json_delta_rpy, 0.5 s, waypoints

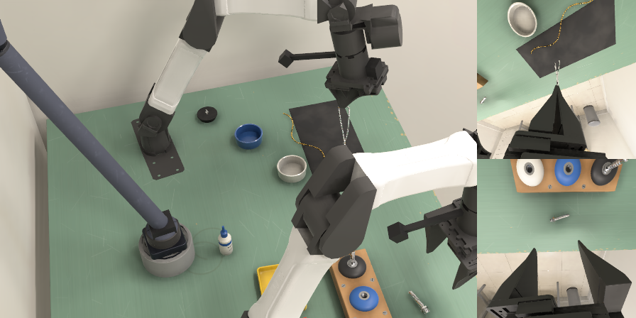R 401 -292 118, -1 3 -100, -4 100 3, 75. L 406 107 148, 17 -8 -98, 74 67 7, 0. Camera -91 -924 1166, 18 68 -71, 94 -34 -8

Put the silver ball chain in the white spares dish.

{"left": {"position": {"x": -109.1, "y": 4.2, "z": 22.8}, "rotation": {"roll": 2.5, "pitch": 4.7, "yaw": -0.1}}}
